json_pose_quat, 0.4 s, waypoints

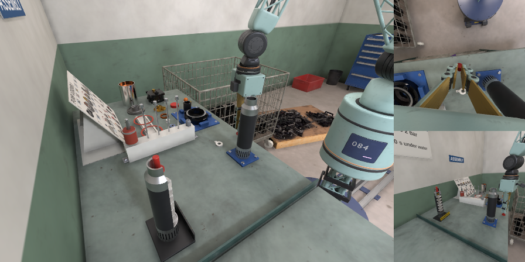R 439 -467 66, 0 0 -100, 57 82 0, 11. Base. Camera 1116 -163 508, -64 -53 -55, -63 78 -1
{"arm": {"position": [0.439, -0.467, 0.066], "rotation": [0.001, 0.298, 0.955, 0.000], "gripper": 0.011}, "base": [0.000, 0.000, 0.000]}

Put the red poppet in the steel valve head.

{"arm": {"position": [0.454, -0.456, 0.219], "rotation": [0.001, 0.298, 0.955, 0.001], "gripper": 0.007}}
